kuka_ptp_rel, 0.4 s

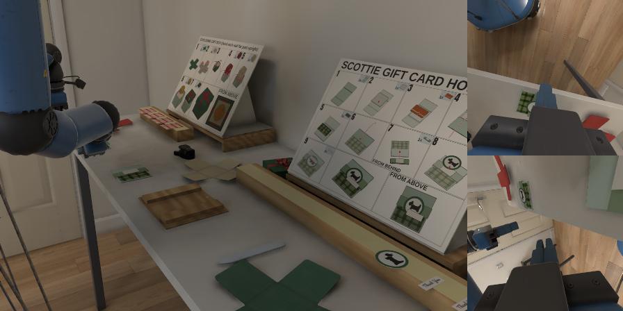R joints -23 -13 96 48 -46 26, 407 54 72, 37 74 -56, -25 -50 -83, 5. L joints 5 11 87 0 -97 149, 502 251 68, 0 0 -100, 44 90 0, 0. Torso joints 812. Base. Camera -366 -805 452, 83 44 -35, 46 -89 -1

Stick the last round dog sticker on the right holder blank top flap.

R: PTP_REL {A1 -0.35, A2 0.34, A3 -0.38, A4 -0.33, A5 0.19, A6 0.43}
R: GRIP(7.3)
L: PTP_REL {A1 0.28, A2 0.31, A3 -0.67, A4 0.12, A5 0.25, A6 -0.26}
SET_base({forward -41.8, left -55.1, turn_left 4.80})
